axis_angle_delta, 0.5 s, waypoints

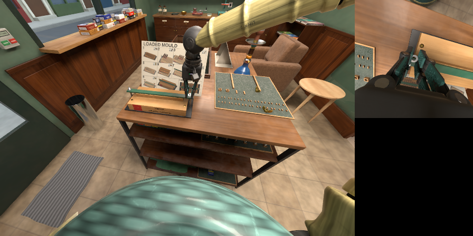R 631 12 130, 0 0 -100, 7 100 0, 15. Camera 128 10 492, 66 9 -74, 13 -99 0

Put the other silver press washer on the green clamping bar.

position: 2.8 -0.7 -0.9; rotation: 0.31 -0.62 0.72 0.6; gripper: 0.9
